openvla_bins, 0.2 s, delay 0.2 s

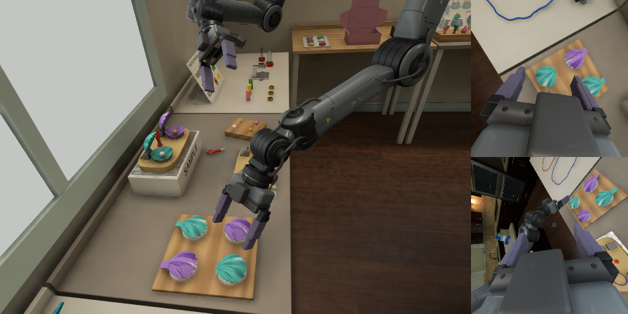R -41 -206 721, 16 93 -34, -57 37 73, 94. L -6 167 648, -39 90 19, -66 -42 62, 94. Base. Camera 690, -8 -80 -60

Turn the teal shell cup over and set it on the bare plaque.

129 133 132 128 128 128 255 128 133 132 128 128 128 255 128 128 128
